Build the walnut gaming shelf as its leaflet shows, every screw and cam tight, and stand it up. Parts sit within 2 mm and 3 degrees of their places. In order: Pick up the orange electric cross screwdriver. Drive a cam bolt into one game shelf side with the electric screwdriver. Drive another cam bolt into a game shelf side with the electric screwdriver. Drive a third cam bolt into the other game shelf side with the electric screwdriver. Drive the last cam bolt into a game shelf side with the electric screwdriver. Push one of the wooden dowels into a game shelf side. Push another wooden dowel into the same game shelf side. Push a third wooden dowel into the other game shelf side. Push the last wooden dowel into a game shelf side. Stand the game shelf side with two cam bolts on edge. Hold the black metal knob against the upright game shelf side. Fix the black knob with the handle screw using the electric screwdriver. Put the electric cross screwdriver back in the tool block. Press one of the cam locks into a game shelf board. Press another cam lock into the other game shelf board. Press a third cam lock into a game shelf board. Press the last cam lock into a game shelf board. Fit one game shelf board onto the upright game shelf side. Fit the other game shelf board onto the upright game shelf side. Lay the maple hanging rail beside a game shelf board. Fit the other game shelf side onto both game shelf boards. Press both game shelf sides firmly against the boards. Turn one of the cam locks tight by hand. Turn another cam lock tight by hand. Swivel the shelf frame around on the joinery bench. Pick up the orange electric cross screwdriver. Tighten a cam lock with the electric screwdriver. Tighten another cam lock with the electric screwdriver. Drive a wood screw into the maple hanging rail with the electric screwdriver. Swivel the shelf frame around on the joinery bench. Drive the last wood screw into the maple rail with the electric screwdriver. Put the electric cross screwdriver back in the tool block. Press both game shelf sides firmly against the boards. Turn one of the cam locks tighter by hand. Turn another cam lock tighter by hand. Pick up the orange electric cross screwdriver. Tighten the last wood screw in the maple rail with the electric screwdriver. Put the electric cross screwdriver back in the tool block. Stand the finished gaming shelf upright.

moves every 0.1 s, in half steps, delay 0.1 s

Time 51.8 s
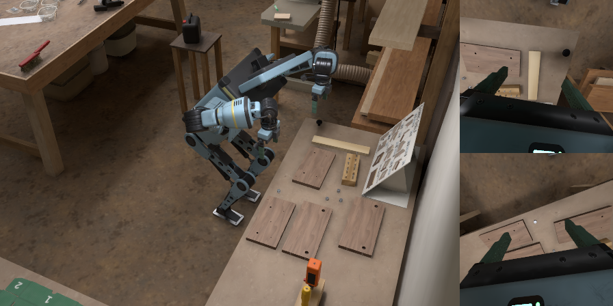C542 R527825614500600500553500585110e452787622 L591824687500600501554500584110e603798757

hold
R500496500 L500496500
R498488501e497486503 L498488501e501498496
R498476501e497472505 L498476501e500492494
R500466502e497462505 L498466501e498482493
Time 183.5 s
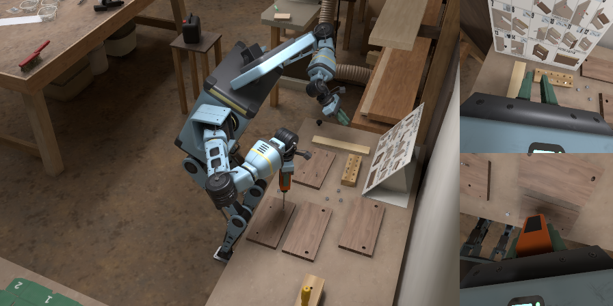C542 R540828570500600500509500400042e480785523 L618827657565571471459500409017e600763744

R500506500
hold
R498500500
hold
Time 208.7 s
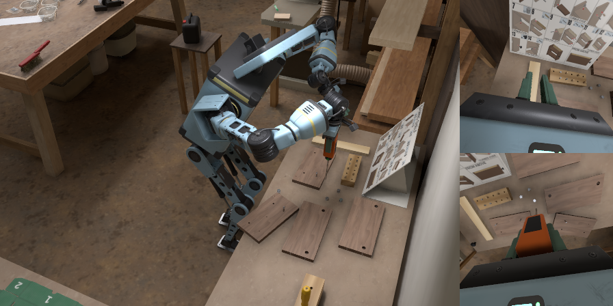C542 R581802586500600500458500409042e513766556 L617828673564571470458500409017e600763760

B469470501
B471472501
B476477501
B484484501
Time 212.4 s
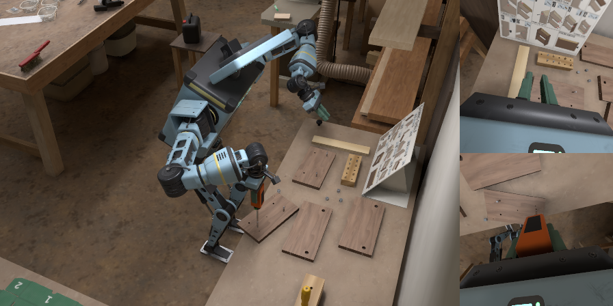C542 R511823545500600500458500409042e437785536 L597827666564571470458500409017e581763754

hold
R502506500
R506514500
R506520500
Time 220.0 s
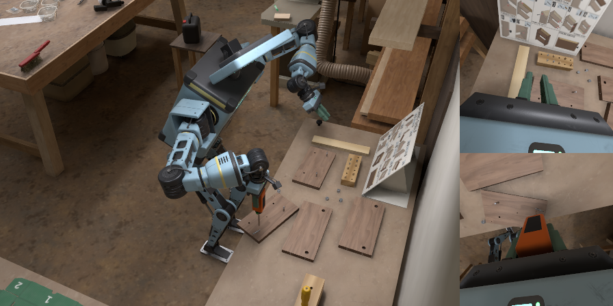C542 R512829545500600500458500409042e437786536 L597827666564571470458500409017e581763754

R500482500
R498488500
hold
hold
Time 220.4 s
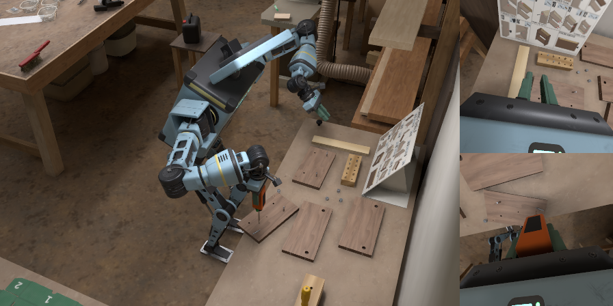C542 R512826545500600500458500409042e437786536 L597827666564571470458500409017e581763754

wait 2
B500497497
B500493494
B500490492
B500486489
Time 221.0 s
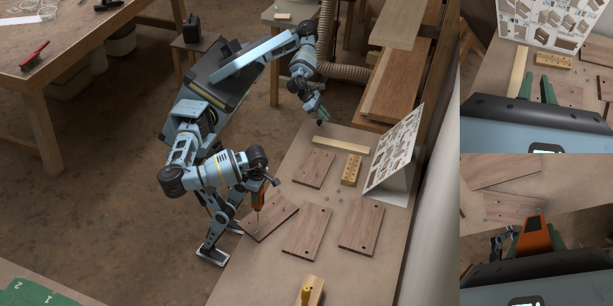C542 R510826543500600500457500410042e434786534 L597827663564571470457500410017e581763750

B500483486
B500480484
B500478482
B500475479
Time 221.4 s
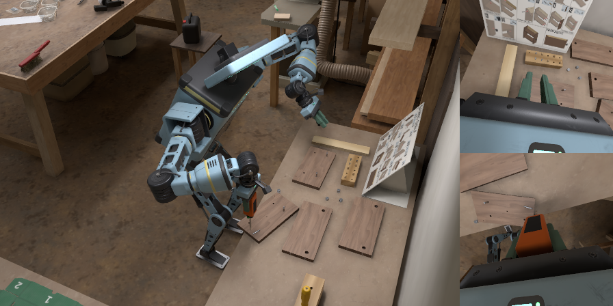C542 R501826534501600500453500412042e423786528 L592827650563571467453500412017e580763736

B500472477
B500470476
B500468474
R500498500 B500466472
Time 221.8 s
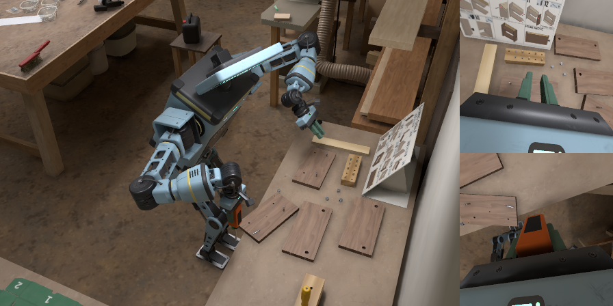C542 R484826520501600500447500415042e406786519 L584827630560571462447500415017e578763716

B500464471
B499463470
B499462469
B500462469
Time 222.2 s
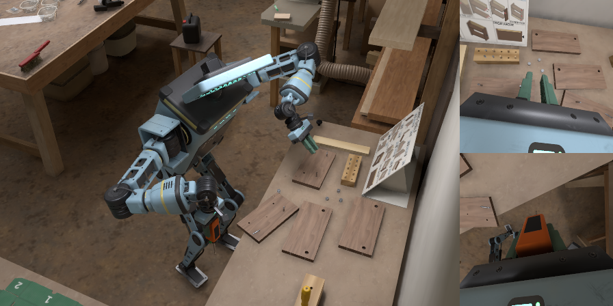C542 R463826504501600500440500420042e384786511 L572828605556571457439500420017e574763690

B500462469
B499462469
B499462469
B500462469
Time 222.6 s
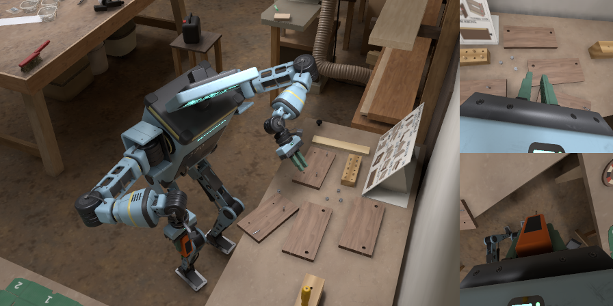C542 R441826492501600500433500426042e367786505 L559828583553571453433500426017e569763671

B500463470
B500465471
B499467472
B499468474
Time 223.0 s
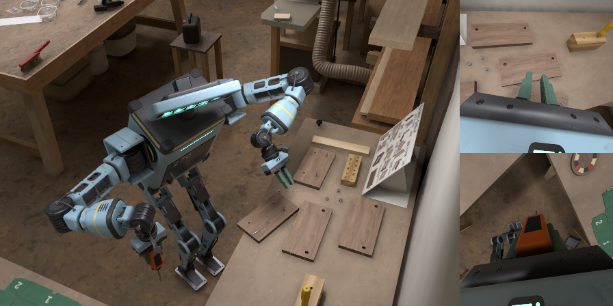C542 R414826479501600500426501433042e338786500 L540827557547571448426500433017e558763641

B500470476
B500472478
B500475479
B500478482
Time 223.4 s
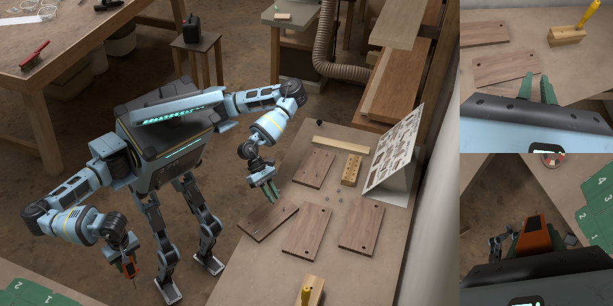C542 R393826472501600500421501438042e320786498 L524827540543571444421500439017e549763624

B500481484
B500484487
B500487490
B500490492
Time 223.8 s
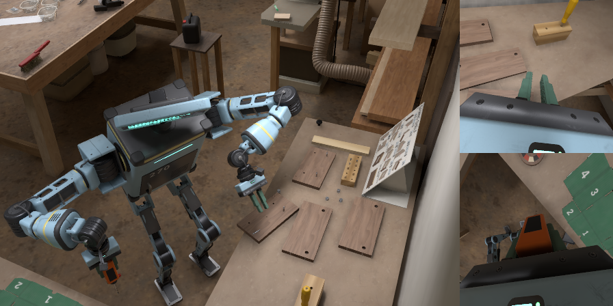C542 R381826468501600500419501442042e311786498 L515827531541571442418500442017e545763615

B500494495
hold
hold
L502514507503486505506
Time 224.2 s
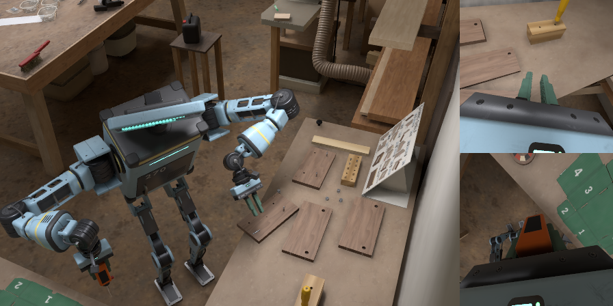C542 R376826467501600500418501443042e307786498 L512827528540571442418500443017e542763611

L501528511506468510500
L499544512507450512500
L500556518509438515500
L501560523509432513500
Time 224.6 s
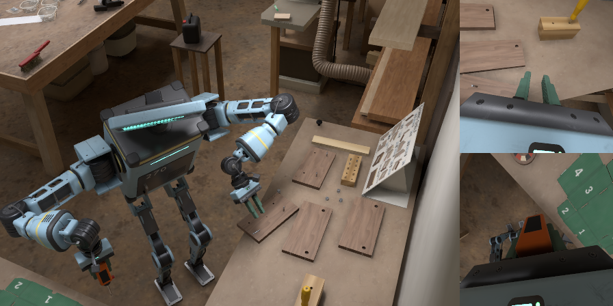C542 R377826467501600500418500443042e307786498 L512835531549576458437498422023e540766600

L500560525508430508500e473534427
L498560524507428504500e472536431
L496558524506428500500e470540437
L497558522503428495500
